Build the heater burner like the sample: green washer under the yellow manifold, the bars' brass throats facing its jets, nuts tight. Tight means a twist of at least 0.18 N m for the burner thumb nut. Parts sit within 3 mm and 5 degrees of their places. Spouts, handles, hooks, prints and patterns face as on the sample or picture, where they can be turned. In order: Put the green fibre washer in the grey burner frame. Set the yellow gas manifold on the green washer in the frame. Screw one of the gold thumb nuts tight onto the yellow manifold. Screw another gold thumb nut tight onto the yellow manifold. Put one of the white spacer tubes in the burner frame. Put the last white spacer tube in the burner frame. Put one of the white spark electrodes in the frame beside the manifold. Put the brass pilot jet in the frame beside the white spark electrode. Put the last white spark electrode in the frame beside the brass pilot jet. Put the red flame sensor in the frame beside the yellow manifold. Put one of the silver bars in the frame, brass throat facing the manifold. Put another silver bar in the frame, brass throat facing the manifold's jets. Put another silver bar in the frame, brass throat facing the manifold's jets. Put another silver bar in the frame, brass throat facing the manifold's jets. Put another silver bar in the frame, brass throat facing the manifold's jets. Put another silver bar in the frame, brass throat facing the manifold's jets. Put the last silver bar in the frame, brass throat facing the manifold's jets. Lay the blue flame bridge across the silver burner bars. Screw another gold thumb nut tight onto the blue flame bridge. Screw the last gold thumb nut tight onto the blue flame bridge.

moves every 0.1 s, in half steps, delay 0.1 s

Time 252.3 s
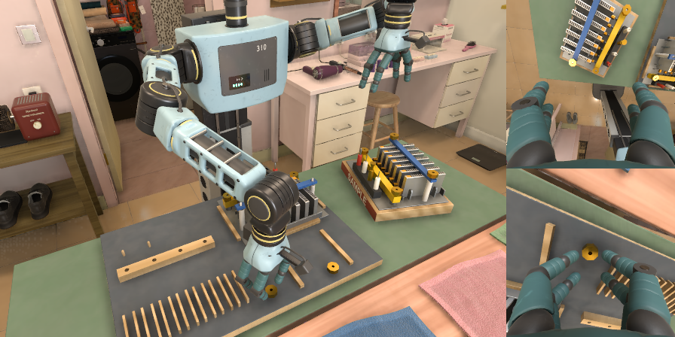C534 R502642357493600505435499424030t519477631i519523631m481523631r481477631e452571408 L586581468500600500415500447112t519566631i519434631m481434631r481566631e606552538

Rt500505500i500495500m500495500r500505500
R500502503t500501500i500501500m500495500r500505500
Rt500499500i500501500m500495500r500505500
Rt500502499i500497499m500499499r500501499
Rt500507498i500489497m500493497r500507497
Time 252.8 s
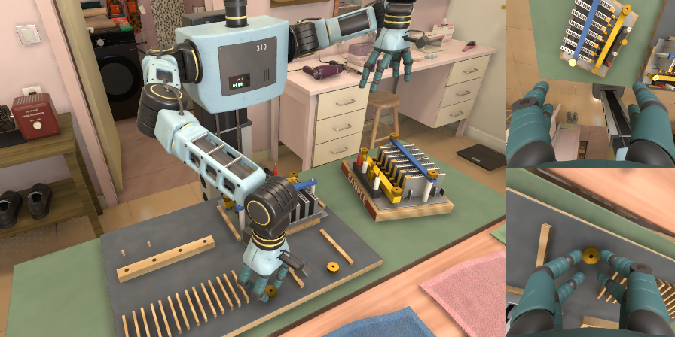C534 R502644358493600505435499424022t519482631i519520631m481516631r481484631e452572408 L586581468500600500415500447112t519566631i519434631m481434631r481566631e606552538

Rt500512496i500482494m500487494r500513494
Rt500514495i500479492m500483493r500517493
Rm500488495r500512495
Ri500479492
R498498504t500513495i500479491
hold
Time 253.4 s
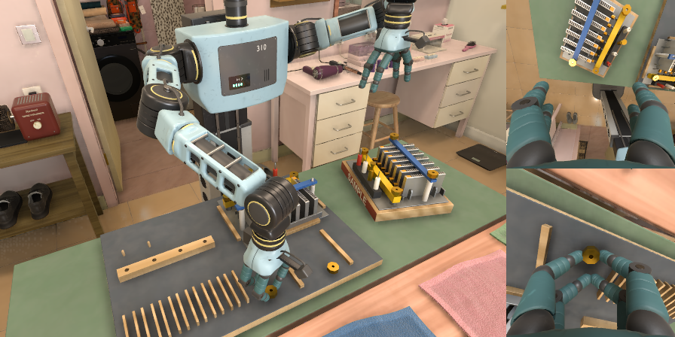C534 R502645358493600505435499424018t519484631i519518631m481506627r481494627e452572408 L586581468500600500415500447112t519566631i519434631m481434631r481566631e606552538

hold
hold
R497496503
R497490503
R497478503
R498462504502498499500
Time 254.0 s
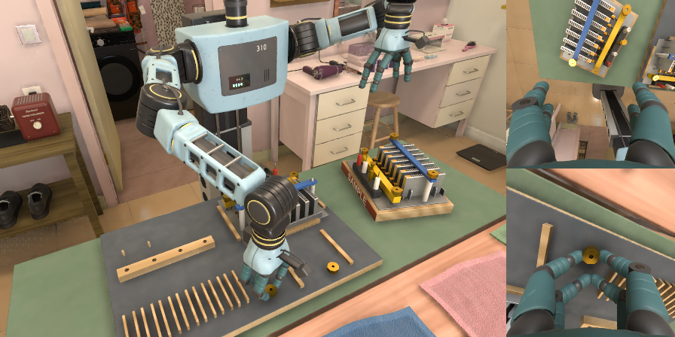C534 R502644358493600505435499424018t519484631i519518631m481506627r481494627e452571408 L586581468500600500415500447112t519566631i519434631m481434631r481566631e606552538

R501440510502492499500
R505424522502482499500
R516424544500458497500e474452501
R527436569499432496500e469456500
R541454596499404496500e473462502
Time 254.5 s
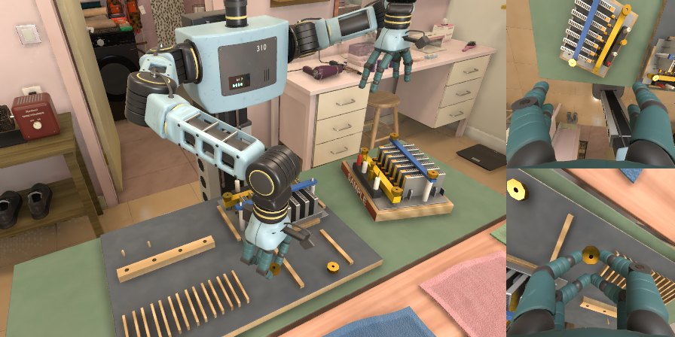C534 R504629364494600504453500412018t519484631i519518631m481506627r481494627e446562407 L586581468500600500415500447112t519566631i519434631m481434631r481566631e606552538

R550466612499386496500e481470503
R560472622499376496500
R564474626500372497500
R570474627500370500500
R573472627498370501500
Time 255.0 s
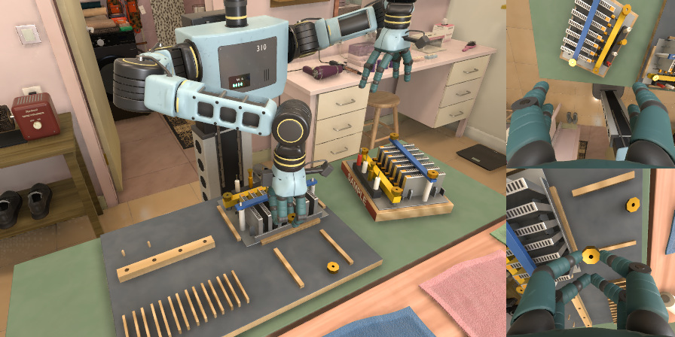C534 R516623389496600497540499409018t519484631i519518631m481506627r481494627e444557408 L586581468500600500415500447112t519566631i519434631m481434631r481566631e606552538

R573474627497374503500
R573474624497380503500e560482512
R564478611498394504500
R553484591498414504500
R536500561500442503500
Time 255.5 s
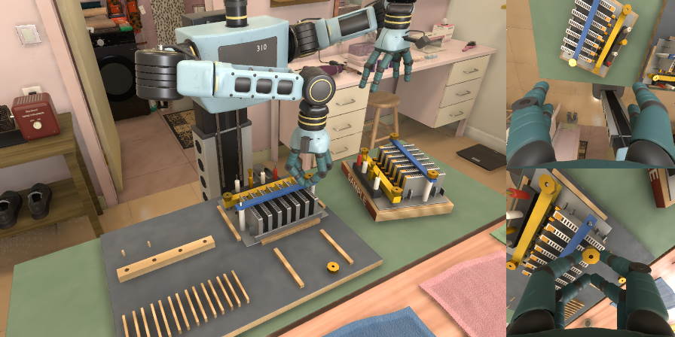C534 R530618412498600492594499465018t519484631i519518631m481506627r481494627e454554410 L586581469500600500415500447112t519566631i519434631m481434631r481566631e606552538

R520512536500468500500
R506516516
R500508506502496499500
hold
hold
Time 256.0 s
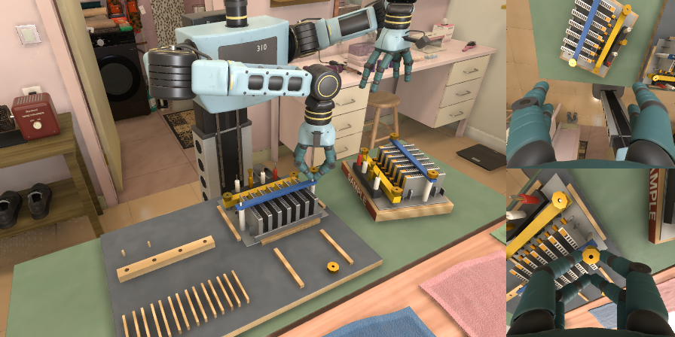C534 R534620419499600492599500485018t519484631i519518631m481506627r481494627e459554411 L586581468500600500415500447112t519566631i519434631m481434631r481566631e606552538

hold
hold
hold
R496500498
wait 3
R496506501
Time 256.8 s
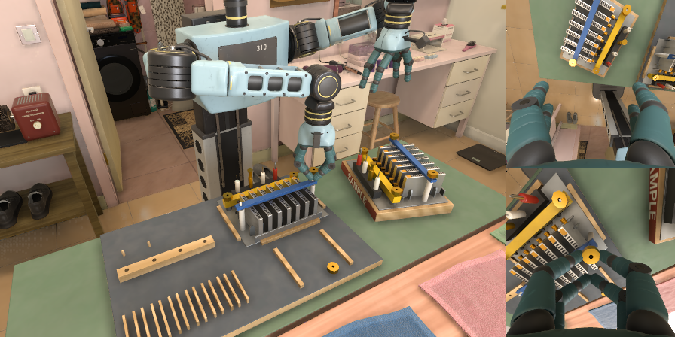C534 R534620418499600492599500485018t519484631i519518631m481506627r481494627e459555411 L586581469500600500415500447112t519566631i519434631m481434631r481566631e606552538

R496510501499500498500
R496516501
R496516501
R497514500
R497512500
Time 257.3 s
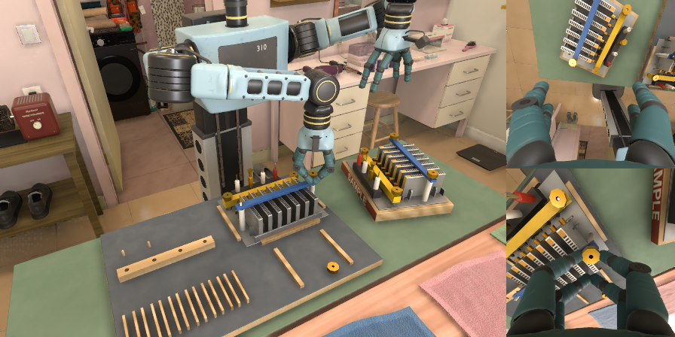C534 R533623418499600491599499485018t519484631i519518631m481506627r481494627e459556411 L586581468500600500415500447112t519566631i519434631m481434631r481566631e606552538

R497512500
R497510503
R497506503
hold
hold
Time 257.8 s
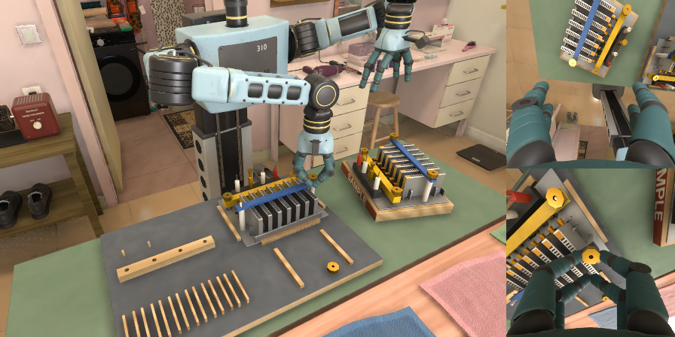C534 R533625418499600491599499485018t518484631i519518631m481506627r481494627e459557411 L586581468500600500415500447112t519566631i519434631m481434631r481566631e606552538

R491502502500536500500
R487502506500574500500
R482500510500612500500e505490503
R482500515500632500500
R484500519500642500500
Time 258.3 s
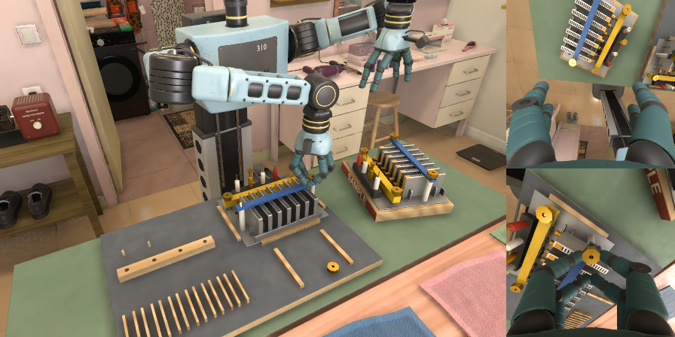C534 R531625420495600493576499435018t518484631i519518631m481506627r481494627e459555411 L586581468500600500415500447112t519566631i519434631m481434631r481566631e606552538

R487500522500644500500
R491500523500644500500
R497502524500646500500e507490505
R502502524500646500500e507490505
R506500523502646499500e507488505
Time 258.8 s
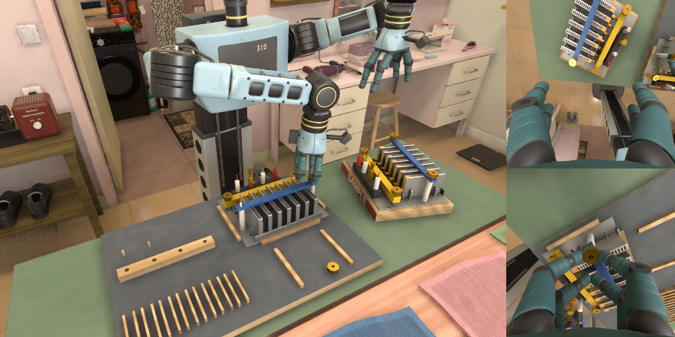C534 R530625424492600500487499401018t518484631i519518631m481506627r481494627e460554412 L586581468500600500415500447112t519566631i519434631m481434631r481566631e606552538

R511500519502644499500e507490505
R514500517502644499500
R517500511500644500500
R519500507500644500500
R521502503500644500500
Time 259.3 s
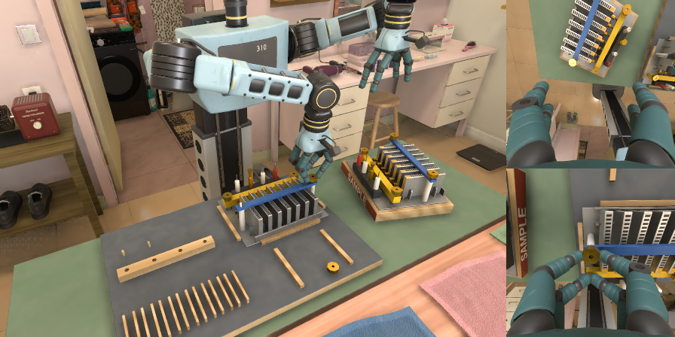C534 R533625428498600508403499476018t518484631i519518631m481506627r481494627e461551413 L586581469500600500415500447112t519566631i519434631m481434631r481566631e606552538

R520500499500646497500e508478509
R518500493500646497500e506474510
R517500489500646497500e507472512
R514500486500644500500e509474514
R509500482500644500500e511472517
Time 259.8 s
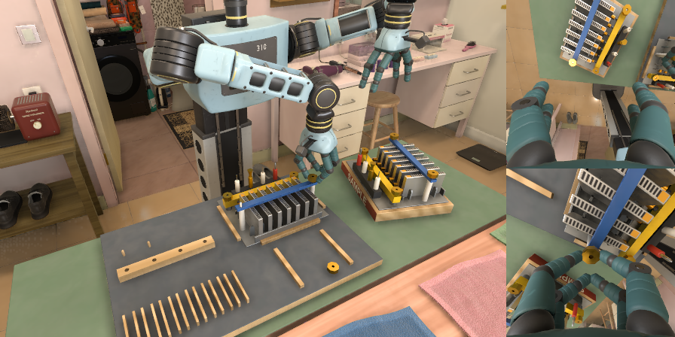C534 R538625426506600505434500575018t519484631i519518631m481506627r481494627e462545415 L586581469500600500415500447112t519566631i519434631m481434631r481566631e606552538

R505502481500644500500e513470518
R500500479500646497500e512466521
R495500478499646498500
R490500479499644498500
R487500482500632500500
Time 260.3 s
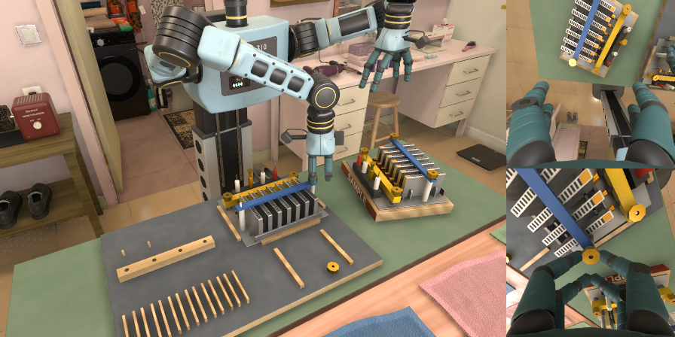C534 R539625421508600497537500593018t518484631i519518631m481506627r481494627e465538420 L586581469500600500415500447112t519566631i519434631m481434631r481566631e606552538

R486500486499616498500t500509497i500483494m500494498r500506498
R488502492499580498500t500503499i500494498m500498499r500502499
R492502496499544498500t500499500i500501500m500501500r500499500
Rt500497500i500503500m500503500r500497500
R497500500500504500500t500495500i500505500m500505500r500495500
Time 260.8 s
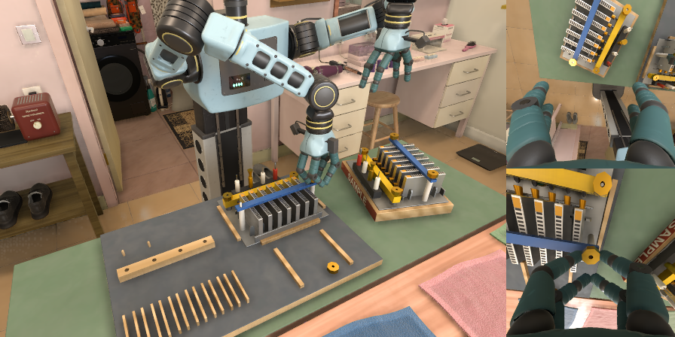C534 R537625419505600493581500559022t518482631i519520631m481508627r481492627e467534424 L586581469500600500415500447112t519566631i519434631m481434631r481566631e606552538

R497500500t500494500i500506500m500511502r500489502
R497498500500500500500t500496500i500504500m500512503r500488503
Ri500501500m500511503r500490503
R497498503500494500500r500493502
R501498507500464500500m500504501
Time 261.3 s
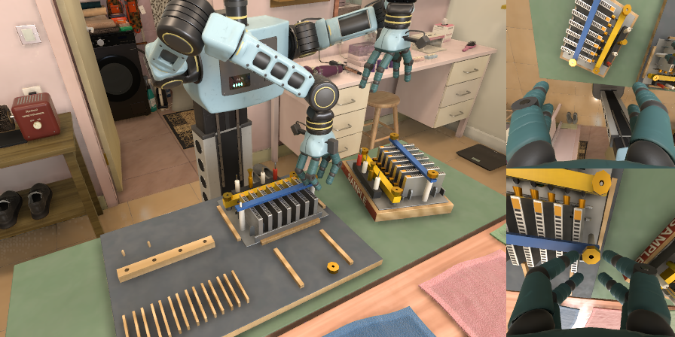C534 R537625419505600493581500559031t518477631i519524631m481521630r481480630e467534424 L586581469500600500415500447112t519566631i519434631m481434631r481566631e606552538

R506498510500426500500
R507498515500392500500r500498500
R507498518500370500500m500501500
R504498520500360500500
R500500521500356500500
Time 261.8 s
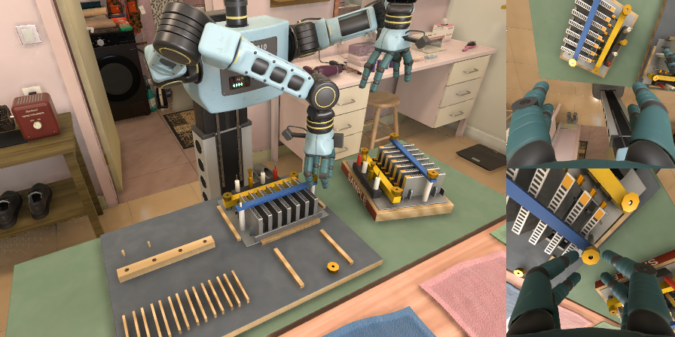C534 R539625422508600497527500596031t518476631i519524631m481523631r481477631e465538420 L586581468500600500415500447112t519566631i519434631m481434631r481566631e606552538

R495500522500356500500
R491500521500356500500e493532482
R487500519500356500500
R483500517500354500500
R480500514500354500500
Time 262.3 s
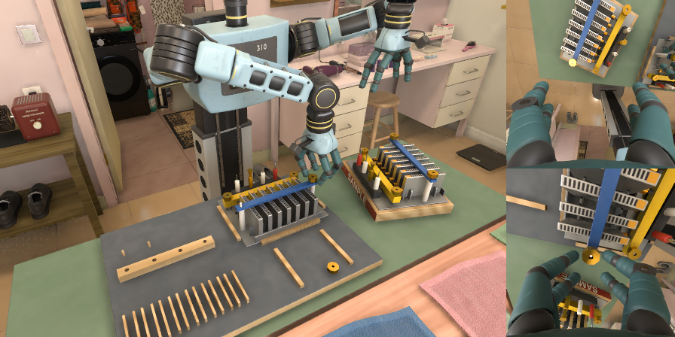C534 R538625426506600506428500569031t518476631i519524631m481523631r481477631e462545415 L586581469500600500415500447112t519566631i519434631m481434631r481566631e606552538

R478498511500354500500
R475498505500356500500
R476500499500356500500e498518494
R478500495500356500500
R479500491500356500500
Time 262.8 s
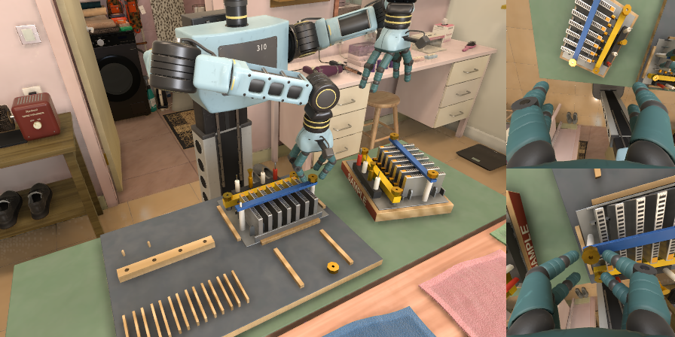C534 R533625427497600507410500457031t518476631i519524631m481523631r481477631e461552413 L586581469500600500415500447112t519566631i519434631m481434631r481566631e606552538

R481498487500356500500
R484498484500356500500
R487500482498354501500e502508499
R492500481498354501500e502508499
R497500481498354501500e502508499
